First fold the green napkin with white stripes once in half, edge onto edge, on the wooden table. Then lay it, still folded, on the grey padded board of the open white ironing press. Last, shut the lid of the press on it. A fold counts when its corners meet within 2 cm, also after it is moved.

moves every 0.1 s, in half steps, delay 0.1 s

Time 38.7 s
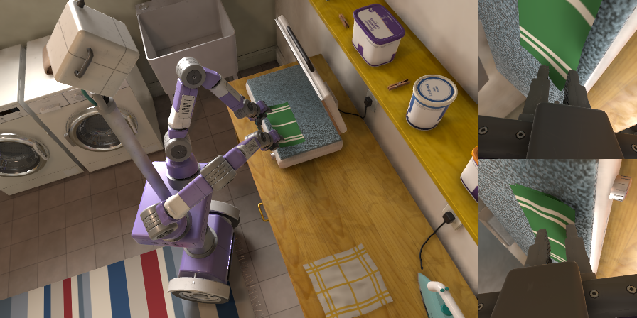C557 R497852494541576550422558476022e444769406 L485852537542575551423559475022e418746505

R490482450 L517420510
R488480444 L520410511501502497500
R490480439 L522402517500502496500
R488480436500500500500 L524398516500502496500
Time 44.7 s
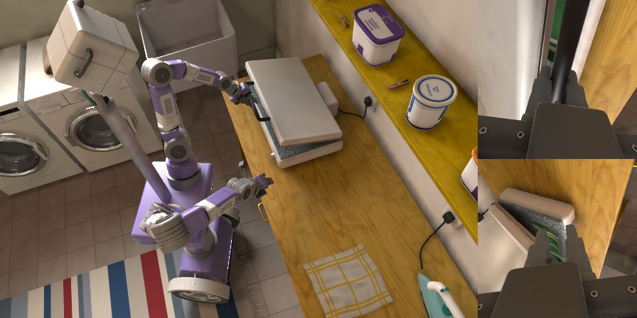C557 R484829427541576551422558476022e415751347 L469837538550585515419552475018e387739501

L487574495496502510500
L490560498498502510500
L493546499499500509500
L495536498500500506500
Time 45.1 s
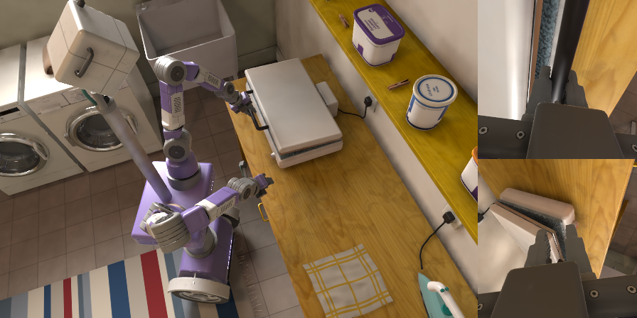C557 R484829427541576550422558476022e415751347 L466852537544589513415546474018e399741504

L497522499
L497508499499502503500
hold
hold
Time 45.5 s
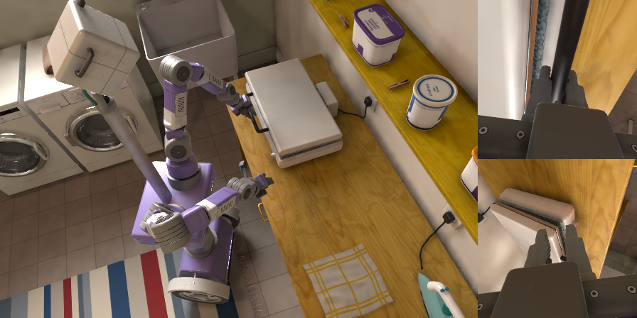C557 R484829427541576550422558476022e415751347 L466856537542590513414544474018e404742505

hold
L497500499
L495502498
L495506498
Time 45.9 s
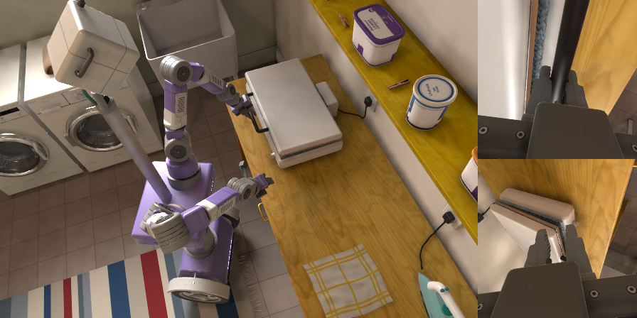C557 R484829427541576551422558476022e415751347 L466856537542590513414544474018e404742505

L495510498
L492512497499502503500
L492512497
L492514497499502503500
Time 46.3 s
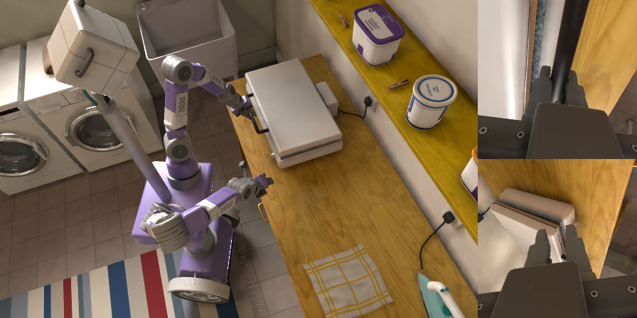C557 R484829427541576551422558476022e415751347 L466858537542590513414544474018e405743506

L493514499499502503500
L493512499
L495512498499502503500
L495512498
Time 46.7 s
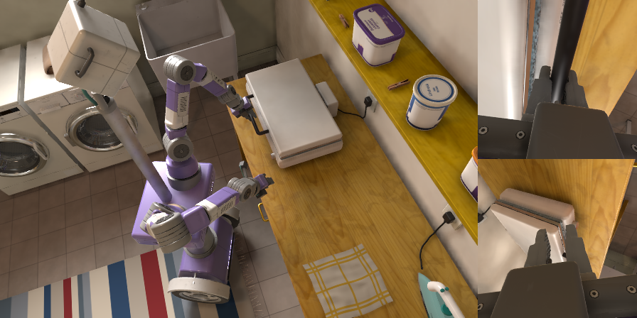C557 R484829427541576551422558476022e415751347 L466860537541590512414543473018e407744508

L495516498e503508512
L500500500500500500500e499500498
hold
hold
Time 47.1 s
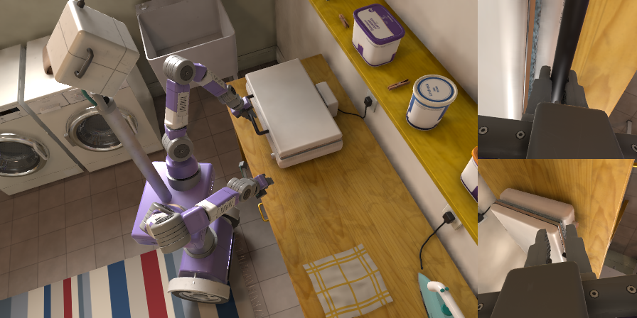C557 R484829427541576551422558476022e415751347 L466860537541590512414543473018e407744508

hold
hold
hold
L500500500500500500526
hold
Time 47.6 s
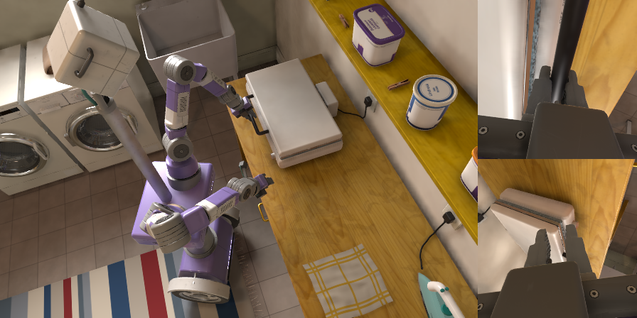C557 R484829427541576551422558476022e415751347 L466860537541590512414543473018e407744508

hold
hold
hold
hold
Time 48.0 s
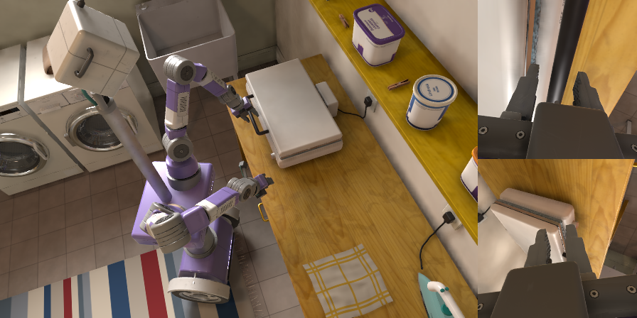C557 R484829427541576551422558476022e415751347 L466860537541590512414543473044e407744508

L497496499
L493482499
L488470496
L482462494
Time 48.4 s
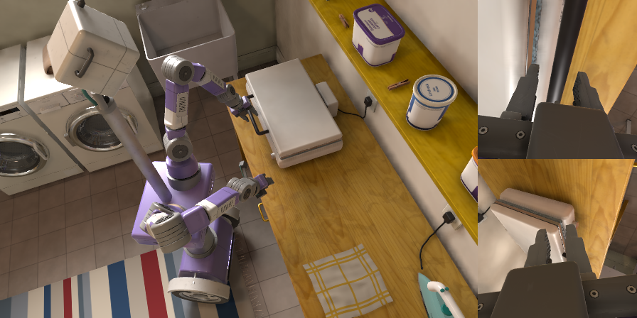C557 R484829427541576551422558476022e415751347 L465858537542590512414543474044e406744507

L480460493
L477454492
L475448493
L477450497
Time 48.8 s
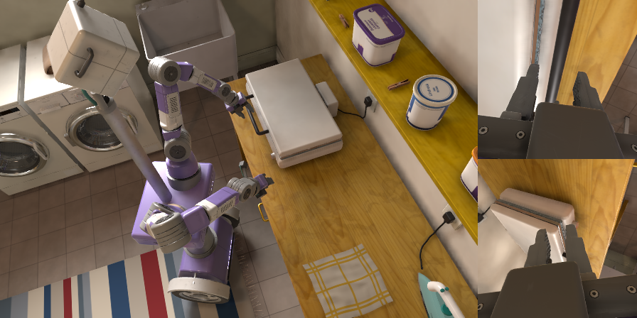C557 R484829427541576551422558476022e415751347 L460848535542590512414543474044e394740504

L481460495
L488476496
hold
hold
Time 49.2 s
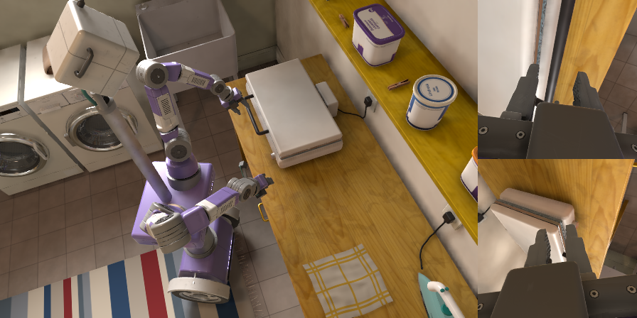C557 R484829427541576551422558476022e415751347 L457841534542590512414543473044e383739500

hold
hold
hold
hold
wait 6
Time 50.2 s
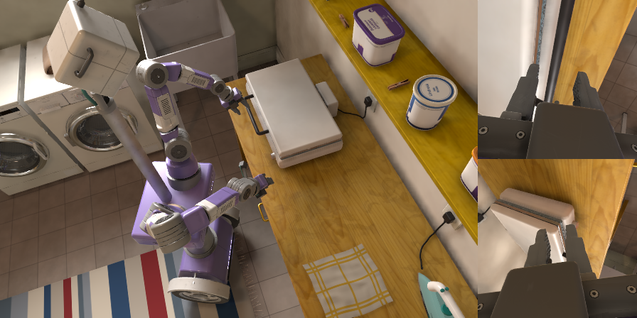C557 R484829427541576551422558476022e415751347 L457841534541590512414543473044e383739500

hold
hold
hold
hold
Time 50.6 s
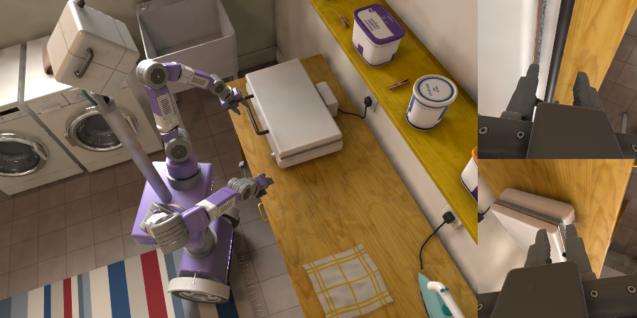C557 R484829427541576551422558476022e415751347 L457841534541590512414543473044e383739500

done
